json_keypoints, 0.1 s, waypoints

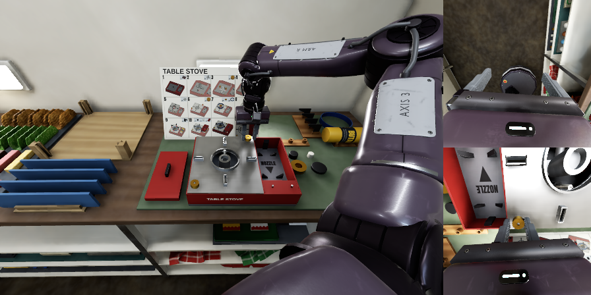R 486 -440 103, 0 0 -100, 53 85 0, 31. L 354 448 162, 0 0 -100, 71 -71 0, 110. Base. Head -36 43. Camera 121 -48 539, 59 -43 -68, -59 -81 0
{"right": {"points": [486.2, -440.4, 222.9, 472.8, -461.3, 102.8, 499.8, -418.6, 103.0]}, "left": {"points": [354.5, 447.8, 282.1, 400.0, 402.0, 161.9, 307.9, 493.8, 162.4]}, "base": [0.0, 0.0, 0.000], "head": [-0.627, 0.751]}

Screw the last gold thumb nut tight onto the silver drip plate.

{"right": {"points": [485.4, -439.8, 222.9, 484.6, -464.8, 102.8, 487.4, -414.4, 102.9]}, "left": {"points": [354.2, 447.4, 282.4, 399.7, 401.6, 162.2, 307.6, 493.4, 162.7]}, "base": [-0.1, 0.0, 0.000], "head": [-0.626, 0.759]}
